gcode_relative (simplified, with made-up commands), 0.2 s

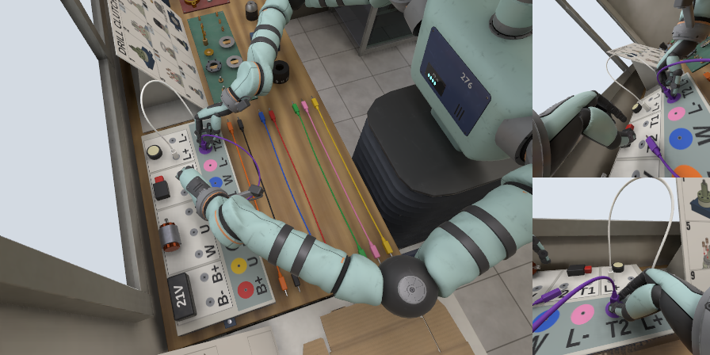R 618 -154 46, 38 58 -72, 85 -52 3, 0, tips 15 31 104, 13 49 106, 6 38 52. L 668 -29 98, 20 -45 -87, -47 74 -48, 11, tips 13 -23 104, 13 -56 106, 5 -37 63. Base. Camera 589 328 746, -11 -44 -89, -95 30 -3

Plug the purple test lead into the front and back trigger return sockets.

T1 G91 G1 X0.0 Y0.0 Z0.0 A0.0 B0.0 C0.0 S0.1
T2 G91 G1 X-1.8 Y-0.5 Z-0.3 A1.9 B-5.1 C-5.8 S11.1
